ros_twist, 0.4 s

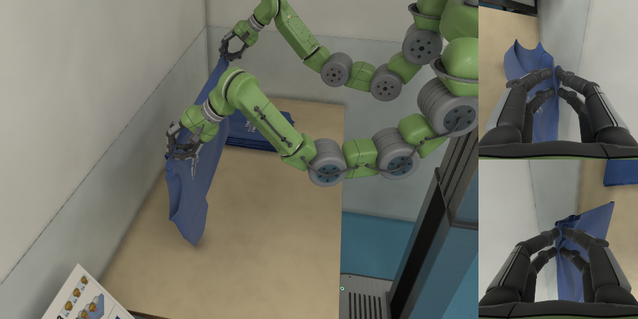R 728 -302 507, 67 0 -75, -75 0 -67, 0, tips 18 -4 147, 18 12 146, -18 9 146, -18 -8 147. L 731 298 506, 67 -1 -74, 74 0 67, 0, tips 18 1 147, 18 -15 147, -18 -11 147, -18 5 147. Base. Camera 405 1113 1130, 15 -78 -61, -98 -19 1

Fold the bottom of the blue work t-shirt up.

right_twist: {linear: {x: 0.136, y: 0.001, z: 0.043}, angular: {x: 0.00, y: -0.17, z: 0.00}}
right_gripper: {position: 0.000}
right_thumb: {thumb_x: 0.000, thumb_y: 0.000, thumb_z: 0.000}
right_index: {index_x: 0.000, index_y: 0.000, index_z: 0.000}
right_middle: {middle_x: 0.000, middle_y: 0.000, middle_z: 0.000}
right_ring: {ring_x: 0.000, ring_y: 0.000, ring_z: 0.000}
left_twist: {linear: {x: 0.137, y: 0.001, z: 0.044}, angular: {x: 0.00, y: -0.18, z: 0.02}}
left_gripper: {position: 0.000}
left_thumb: {thumb_x: 0.000, thumb_y: 0.000, thumb_z: 0.000}
left_index: {index_x: 0.000, index_y: 0.000, index_z: 0.000}
left_middle: {middle_x: 0.000, middle_y: 0.000, middle_z: 0.000}
left_ring: {ring_x: 0.000, ring_y: 0.000, ring_z: 0.000}
cmd_vel: {linear: {x: 0.000, y: 0.000}, angular: {z: 0.000}}
